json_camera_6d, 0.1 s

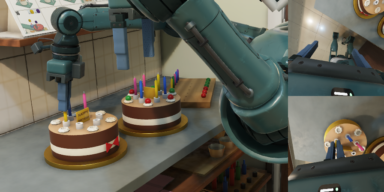R -198 23 1055, -8 95 29, 22 -27 94, 7. L -14 -74 796, 6 96 27, 38 -27 88, 110. Base. Camera 427, -6 -96 -27
{"right": {"position": [-0.198, 0.023, 1.055], "rotation": [-0.971, -0.140, 0.193, 0.225, -0.267, 0.937], "gripper": 0.007}, "left": {"position": [-0.014, -0.074, 0.796], "rotation": [-0.921, -0.048, 0.386, 0.384, -0.269, 0.883], "gripper": 0.110}, "base": [0.000, 0.000, 0.000]}

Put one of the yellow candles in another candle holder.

{"right": {"position": [-0.198, 0.023, 1.055], "rotation": [-0.972, -0.138, 0.193, 0.224, -0.275, 0.935], "gripper": 0.018}, "left": {"position": [-0.014, -0.074, 0.796], "rotation": [-0.921, -0.048, 0.386, 0.385, -0.268, 0.883], "gripper": 0.110}, "base": [0.000, 0.000, 0.000]}
